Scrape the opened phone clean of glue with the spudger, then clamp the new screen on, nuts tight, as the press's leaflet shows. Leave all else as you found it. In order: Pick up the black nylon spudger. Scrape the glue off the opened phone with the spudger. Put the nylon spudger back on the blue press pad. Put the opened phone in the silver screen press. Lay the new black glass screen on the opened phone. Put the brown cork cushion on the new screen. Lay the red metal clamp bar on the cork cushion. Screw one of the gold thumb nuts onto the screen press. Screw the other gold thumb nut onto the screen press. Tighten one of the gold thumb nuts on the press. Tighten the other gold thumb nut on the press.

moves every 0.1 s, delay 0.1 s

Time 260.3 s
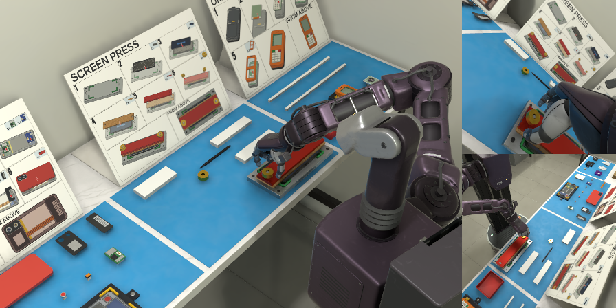C541 R520758531500600500425500566029t513510604i512567605m505536562r492534556l483533550e604698528

R446497511t501509499i501490499m500500498r500500498l500500498e446493503
R443499512t500502500i500497500m500501500r500500499l499500500
R443501512t500499500i500503500r500500501
R445504511m500500501r500500501l500500501
R456511508
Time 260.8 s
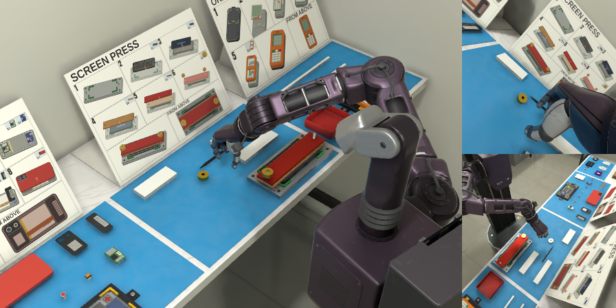C541 R494757537501600499425501566024t513513604i513564605m505537562r492534555l482533550e580695528

R469517505
R483517503
R492512502
R497506500
hold
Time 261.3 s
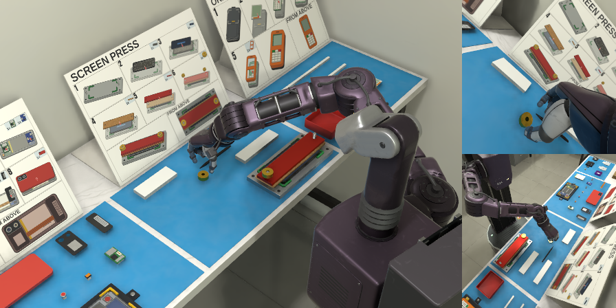C541 R482764540500600499425501566026t513512604i513566605m505536562r492534555l482533550e566701527

hold
hold
R500509498
R500517498501500500500e496508500
R499519498e497509500
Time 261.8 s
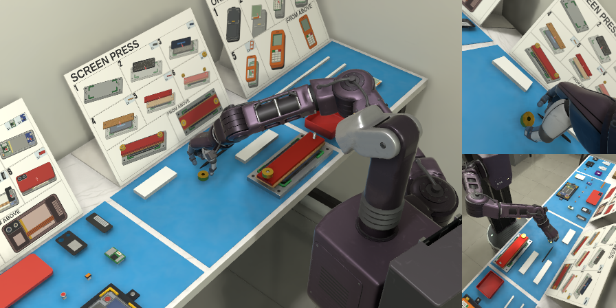C541 R482766539500600500425500566026t513512604i513566605m505536562r492534555l482533550e565702527

R499513498e498507500
R500507498e499504500
R500504499e500502500
R500501499e500501500
hold
